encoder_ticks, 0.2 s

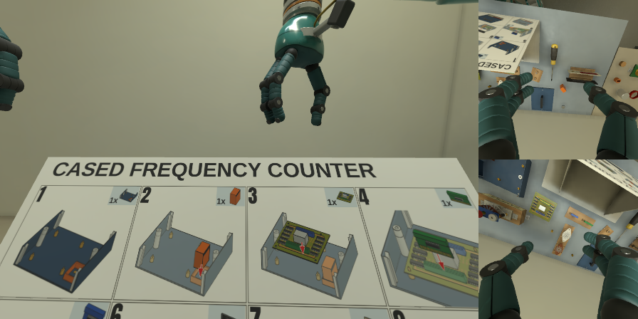R joints 105 68 -66 98 -70 104 139, 441 -209 328, 0 0 -100, -14 99 0, 79, tips 0 -49 146, 12 47 147, -12 47 147. L joints 124 70 -93 99 -61 92 127, 438 212 332, 0 1 -100, 26 97 1, 79, tips 0 49 145, 12 -47 147, -12 -47 147. Torso joints 482. Base. Camera 196 -27 281, 95 -29 -11, -29 -96 0
3240,2818,1296,3166,1249,3228,3630,79,0,-49,146,12,47,147,-12,47,147,3456,2850,992,3173,1353,3095,3492,79,0,49,145,12,-47,147,-12,-47,147,482,0,0,2048

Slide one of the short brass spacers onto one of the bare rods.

3222,2824,1254,3172,1229,3178,3586,56,0,-36,146,12,36,147,-12,36,147,3455,2849,992,3173,1353,3094,3492,80,0,49,145,12,-48,147,-12,-48,147,482,0,0,2048
